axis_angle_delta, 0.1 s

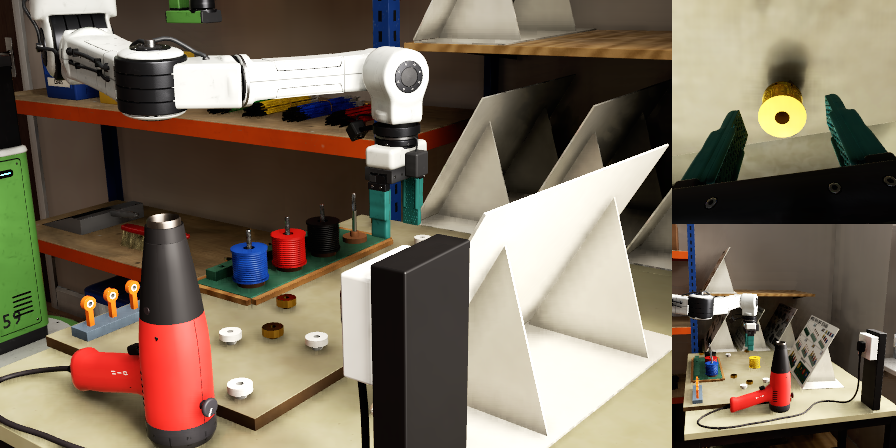R 911 118 124, -1 1 -100, 1 100 1, 72. Base. Camera 1597 -908 484, -59 76 -28, 79 61 -3

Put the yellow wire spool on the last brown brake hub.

position: 2.4 -0.7 -2.0; rotation: -0.31 -0.95 0.03 0.5
base: 0.0 0.0 0.0
